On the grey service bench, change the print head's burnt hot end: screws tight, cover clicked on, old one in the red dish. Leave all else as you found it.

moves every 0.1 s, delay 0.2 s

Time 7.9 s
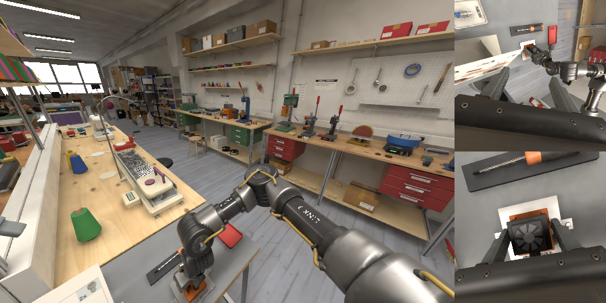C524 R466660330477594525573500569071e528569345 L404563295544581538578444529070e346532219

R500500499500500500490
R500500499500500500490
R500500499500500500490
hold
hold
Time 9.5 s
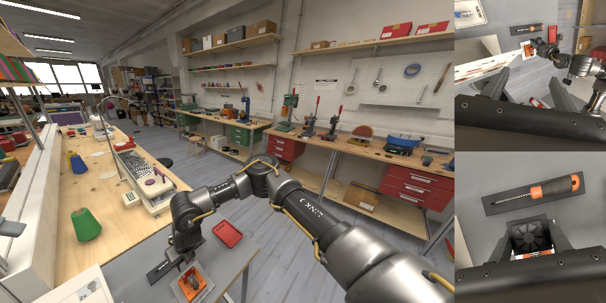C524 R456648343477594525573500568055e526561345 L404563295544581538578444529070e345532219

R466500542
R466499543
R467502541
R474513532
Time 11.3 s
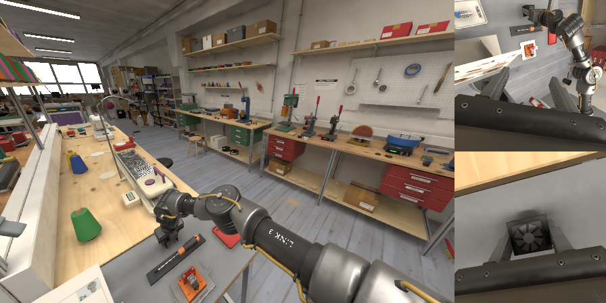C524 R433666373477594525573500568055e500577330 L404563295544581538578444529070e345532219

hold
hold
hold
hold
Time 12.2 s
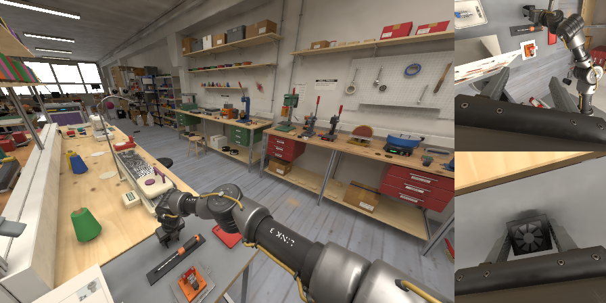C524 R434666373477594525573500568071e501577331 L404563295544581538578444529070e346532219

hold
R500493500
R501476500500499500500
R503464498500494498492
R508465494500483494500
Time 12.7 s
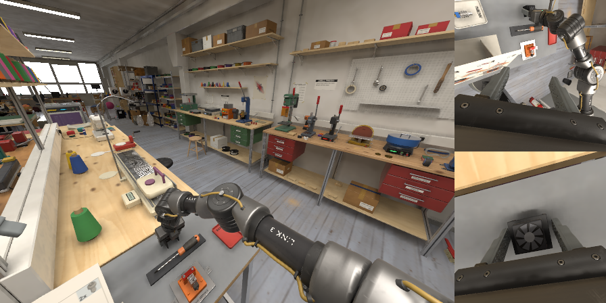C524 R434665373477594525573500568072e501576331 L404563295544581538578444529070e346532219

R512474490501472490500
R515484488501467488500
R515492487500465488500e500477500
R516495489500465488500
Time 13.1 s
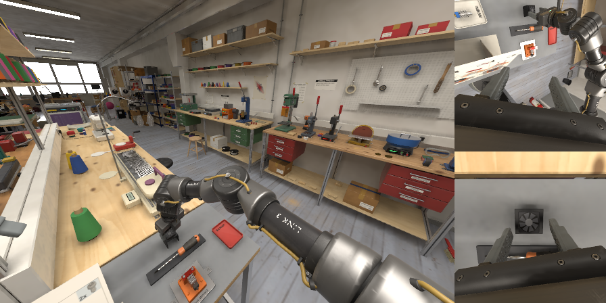C524 R437651371479596520550493586064e505565335 L404563295544581538578444529070e345532219

R515496489500465489500
R515498487499464490500
R516500487497464491500
R516501488497464491500e499496499
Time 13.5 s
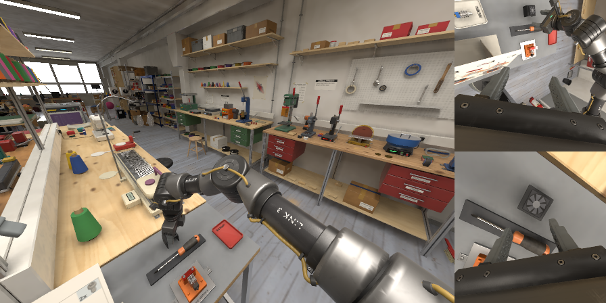C524 R443649366486598513507488599064e505556335 L404563295544581538578444529070e346532218

R516503488497464492500e500501500
R515504488496464492500e498502499
R513504490497470493500e495501496
R508502494498483496500e498501499
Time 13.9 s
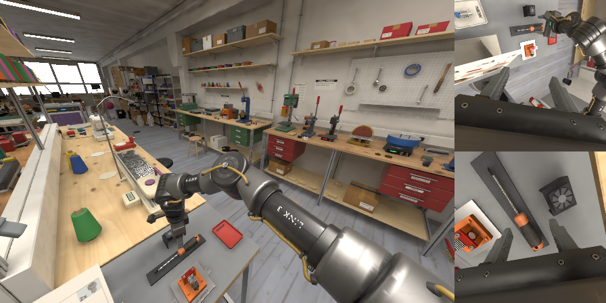C524 R450650360495600503449495586064e505554334 L404563295544581538578444529070e345532218

hold
hold
R500501500500500500500
R500501500500500500476
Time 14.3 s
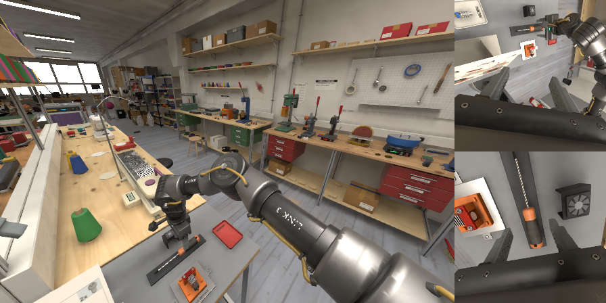C524 R453651358500600500432500573064e505555334 L404563295544581538578444529070e346532219

R499512499
R498525499500501500500e495525498
R498532499e494531497
R499530500500501500500
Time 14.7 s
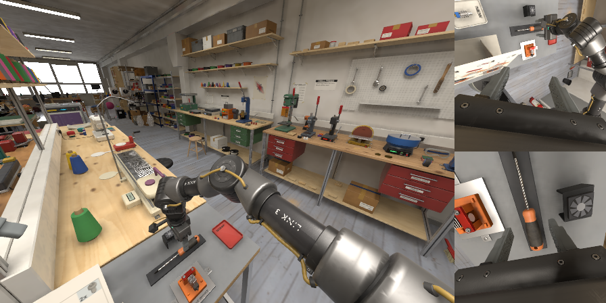C524 R452654358500600500432500573055e504556334 L404563295544581538578444529070e345532219

R500521500
R500512500
R500506499
hold
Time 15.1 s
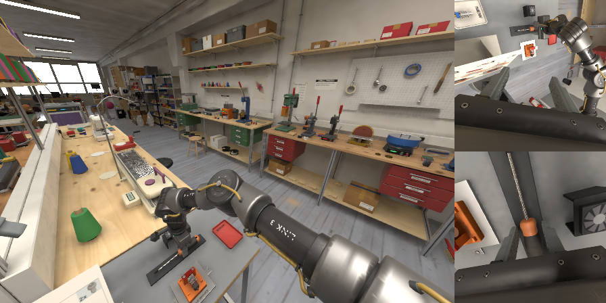C524 R452664358500600499433500574040e502566332 L404563295544581538578444529070e346532218

hold
R500500501500500500460
hold
hold
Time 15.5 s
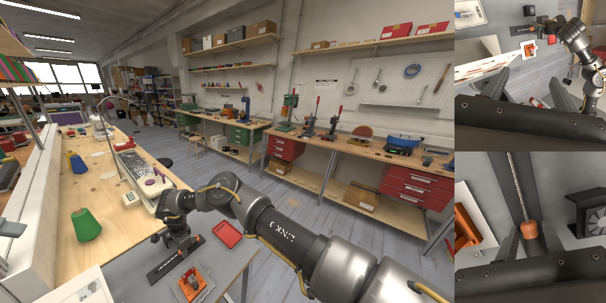C524 R452666358500600500433500574040e501568332 L404563295544581538578444529070e345532219

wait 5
R500499499
hold
hold
R500482499499504500500
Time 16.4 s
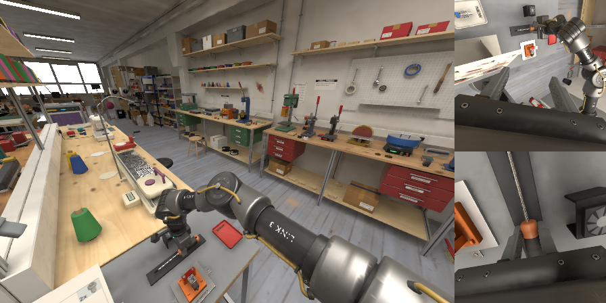C524 R452666358500600500433500574027e501568332 L404563295544581538578444529070e345532218

R501465497499509501500
R502462493497519503500
R504469489495529505500
R504474488494534505500
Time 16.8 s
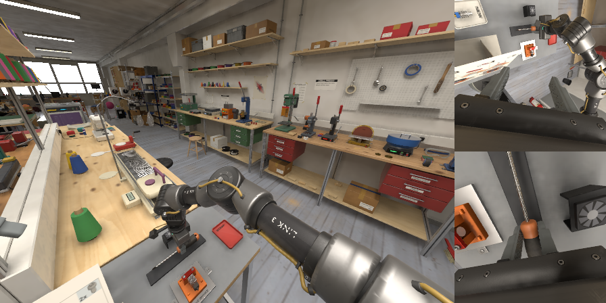C524 R452659357499600499437500578027e503562333 L404563295544581538578444529070e346532218

R504476488494534505500
R503477488493535505500
R503477488493535505500
R504477487492534504500
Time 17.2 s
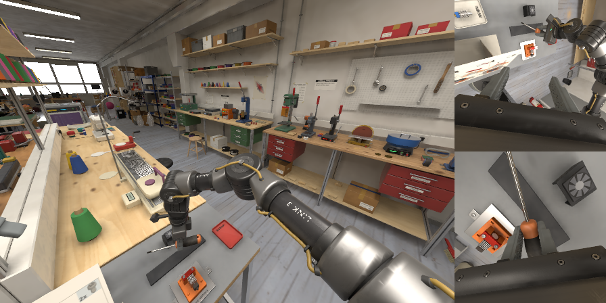C524 R453647352491599494477503597027e515557340 L404563295544581538578444529070e345532218

R504477487491534504500e526497510
R504477488490535504500e523493507
R503477488489534503500e524495508
R503477487488534503500e523500507
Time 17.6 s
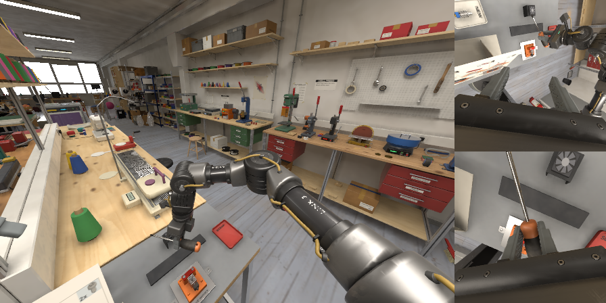C524 R454638347480598491526514595027e527557345 L404563295544581538578444529070e345532218

R503477488487534503500e523496506
R503477488486533502500e522492505
R504476487486532502500
R503476487485532502500
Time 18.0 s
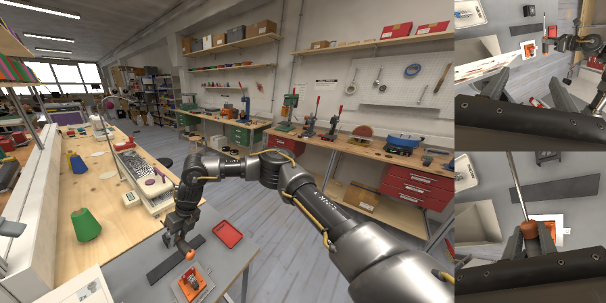C524 R455629343471595488563528573027e536555348 L404563295544581538578444529070e346532218

R503477488484532501500 L503500501500500500490
R503477488483532501500 L515503507500501498500
R504477488483531500500 L529506514501501496500
R504477488482530500500 L537508518501501495500
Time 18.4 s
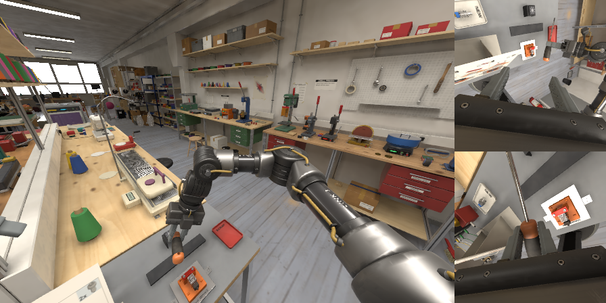C524 R456618337461590484588542523027e544555349 L405563295544581538578444529070e346532219

R504476489481530500500 L538508518501501494500
R504476488480530500500 L538508518501501494500e505499525
R503476488479530500500 L537508517501500494500
R503476487478529500500 L537508517501500494500
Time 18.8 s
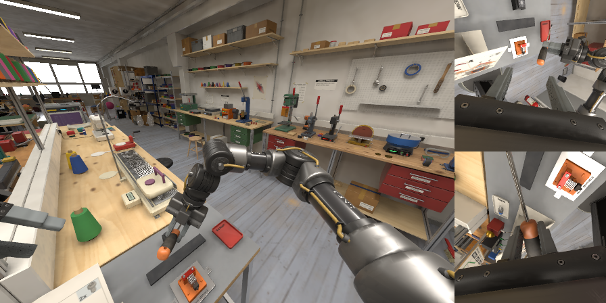C524 R458608332452586481586542472027e551556350 L418566301550578538574439527060e347532228

R503477488478528499500 L537508518501501494500
R503476488478528499500 L538508518502501495500
R503478489480526499500 L535507517502501495500
R502485493487517500500 L523504510
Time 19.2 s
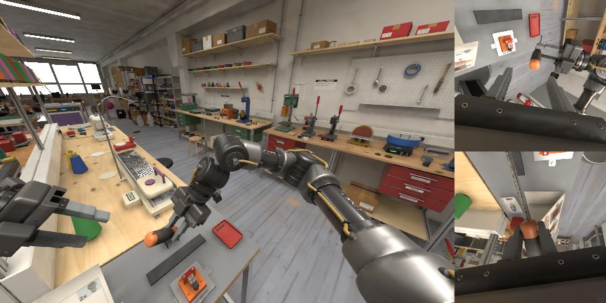C524 R459598327443579478565526429027e557558350 L434569309556573538569433526060e350533240

R501494497494507500500
hold
hold
L499500500
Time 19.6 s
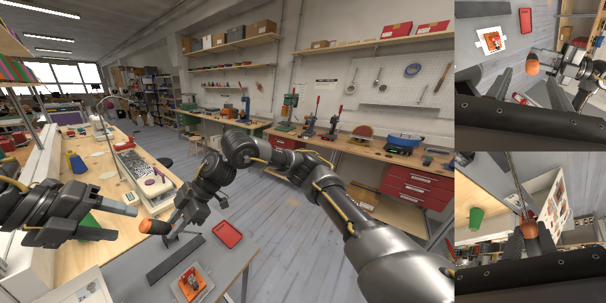C524 R460592324438575478545510411027e559559350 L443571313560570538567430525060e353534248

hold
hold
L503500501
L504499501
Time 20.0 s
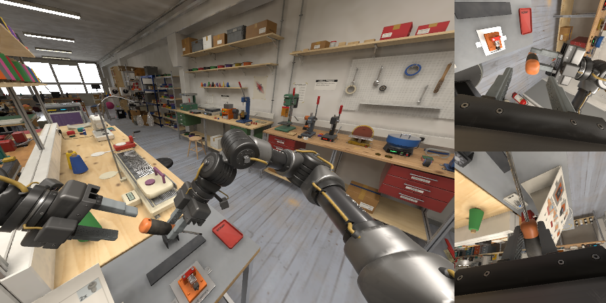C524 R460592324438575477545510411027e560559350 L443571313560570539567429524060e353534249

L503499501
R501500500 L501499501
hold
hold
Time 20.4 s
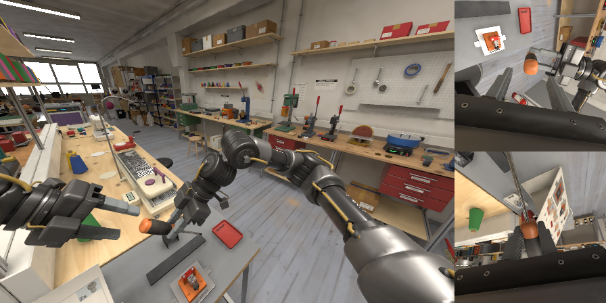C524 R460592324438575477545510411027e560559350 L445571313560570539567430524060e354534250

hold
L509511506499500499488
L518522513e509507522
L522527517
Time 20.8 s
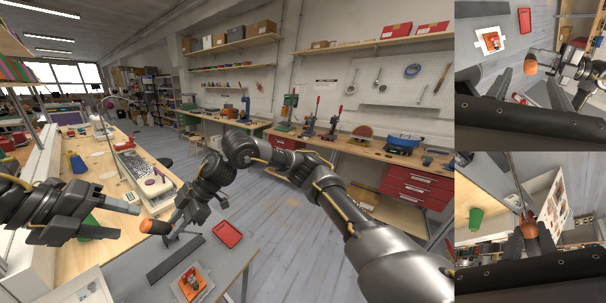C524 R460592324438575477545510411027e560559350 L445571314560570539567430524060e354534250

L522525516
L521524514
R500499499 L519522511
L513515507
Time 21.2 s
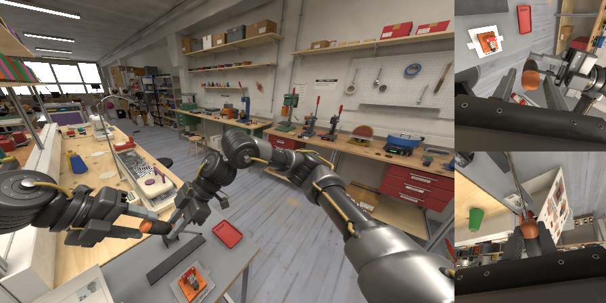C524 R460592324438575477545510411027e560559350 L453580319561570538566429525048e358537260

L507508504
L503503502
hold
hold
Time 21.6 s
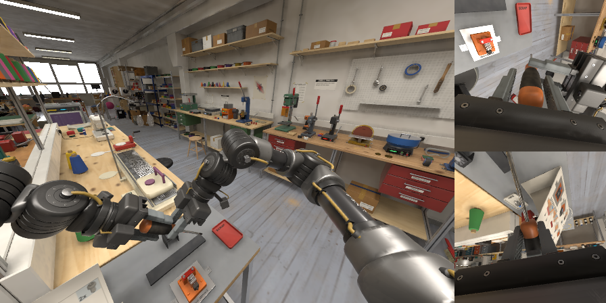C524 R460592324438575477545510411027e560559350 L458587323561570538566429525048e362541267

L500500499500500500460
L500500499500500500460
L500500500500500500460
L499500500500500500471
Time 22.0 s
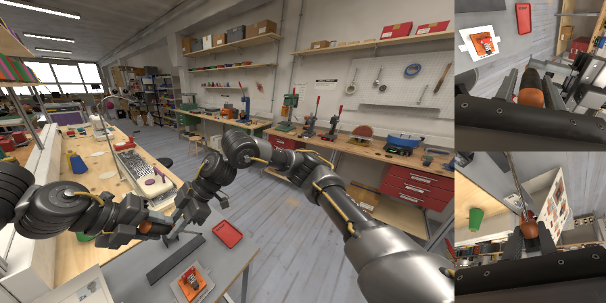C524 R460592324438575477545510411027e560559350 L459587323561570538566429525035e362541267

hold
hold
R501499500500500500533
Re503498501
hold
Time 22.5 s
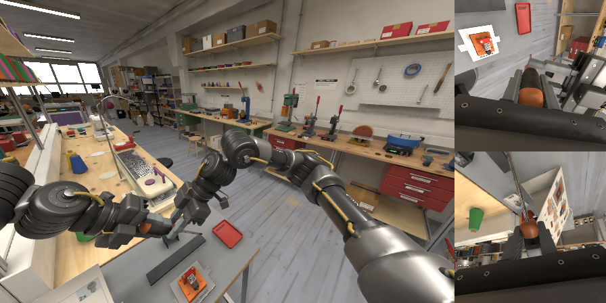C524 R460592324438575477545510411027e560559350 L459587323561570538566429525029e362541267

R500500500
hold
hold
R508492503501499500500
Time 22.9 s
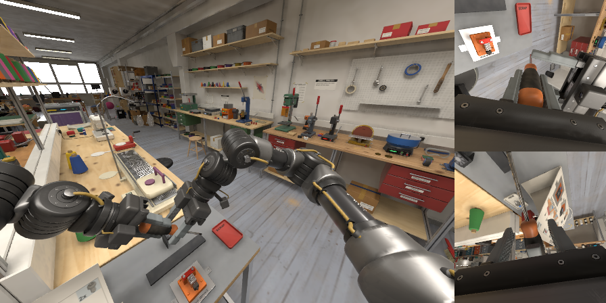C524 R460592325438575477545510411060e560558350 L459588323561570538566429525029e362541267

R521478508
R532480516506495499510e531474496 L503504501504508506500
R537499523515487496500e530472495 L507511504510522518500
R535520528521481494500e522475494 L509516508513534527500
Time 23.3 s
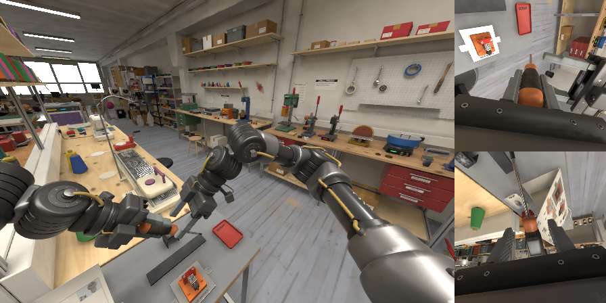C524 R466587327438575478546511412060e564556350 L459588323561570538567429524029e363541267

R532532531524479493500e516482495 L509517510514539530500
R530536532524478492500e511490497 L508518510513541529500
R529537530524478491500e509489497 L507517509512541527500
R529536529524478491500e507492497 L507516508510543525500
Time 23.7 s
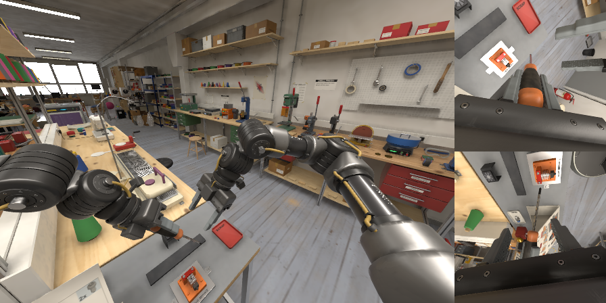C524 R479596338450586487569530434070e574546347 L462594326547584526587459474029e373534276

R529535529523477490500e506499499 L507516507507545524500
R530535529521476489500e502498499 L508516508505546522500
R530536530519476487500e500494499 L508516509502546520500
R530536531519475486500e497498500 L507517509500547519500
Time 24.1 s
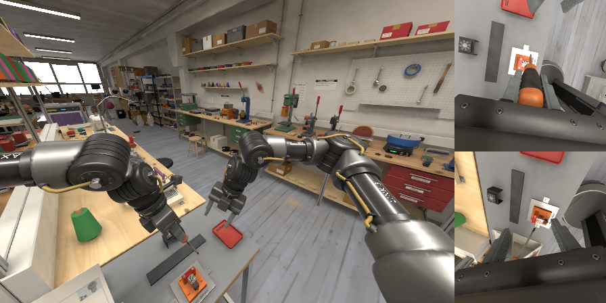C524 R490609349462593501587536466070e577544347 L465601329530594515567490427029e392525287

R529535530518475485500 L506517509498548518500
R529534529518475485500 L505519507498539514500
R529534529518475484500 L504522504499524509500
R522526523514481487500 L501520502500511504500
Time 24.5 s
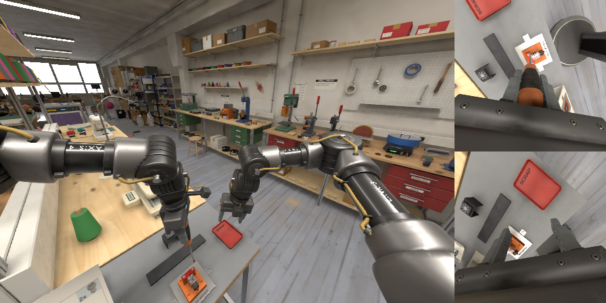C524 R504626363480597517598518512070e576544347 L468609333506600501500501400029e416520293

R509513512507490493500 L499514500
L498508499500501500500
R499499499501500500500 L499504499
hold
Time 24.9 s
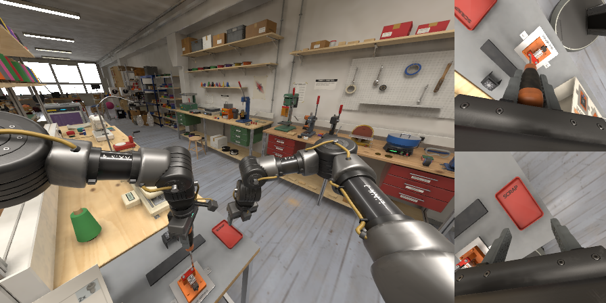C524 R512635370489595528593500536070e576548347 L468616334500600500485500401029e424523296

R501500499
hold
hold
hold
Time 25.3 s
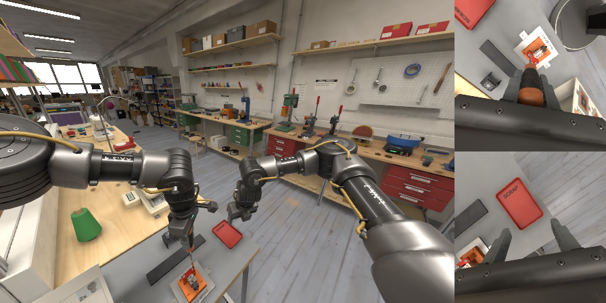C524 R512635370489595529594500535070e576548348 L468617334500600500484500401029e424523296

hold
hold
R500500499 L500499499
R499500499 L500499498
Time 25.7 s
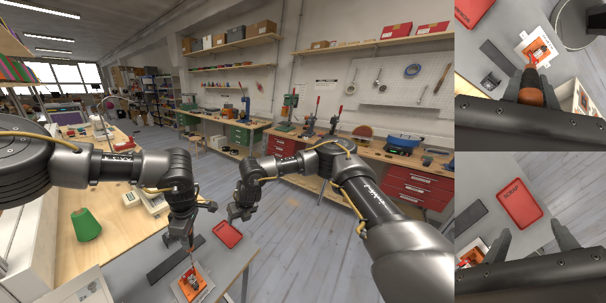C524 R512635370489595529594500535070e576548348 L468617334500600500485500401029e425523296

hold
L499499499
hold
hold
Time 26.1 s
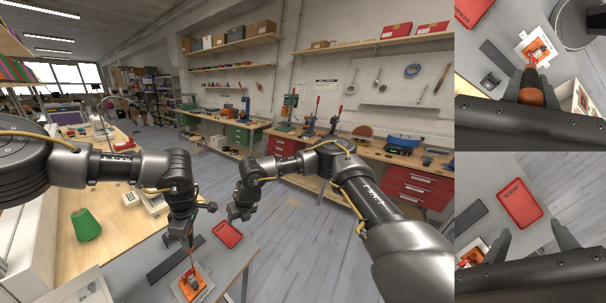C524 R511635370489595529594500535070e576548348 L468617334500600500485500401029e424523296

L498501502
L496503504
L497505503
L499506501
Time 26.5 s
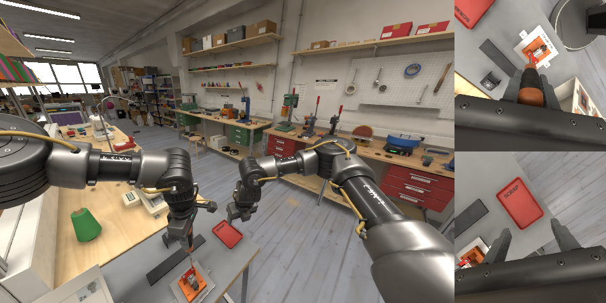C524 R511635370489595529594500535070e575548348 L468617334500600500485500401029e424523296

L500507500
L500507500500496500500
L500505499500477500500e500505502
L500504498500456500500e497509503
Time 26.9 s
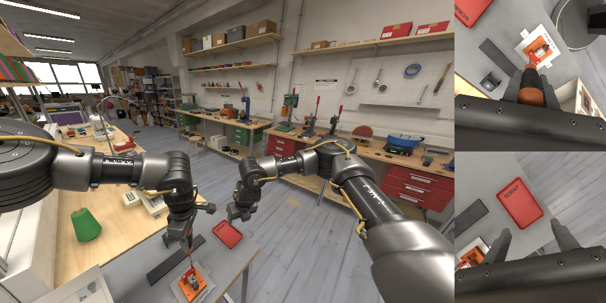C524 R511635370489595529594500535070e576548348 L467620335500600500485500401029e424525297

L500505499500445500500
L500505499499442500500
L500505499499442500500
L500504499500442500500e496508502
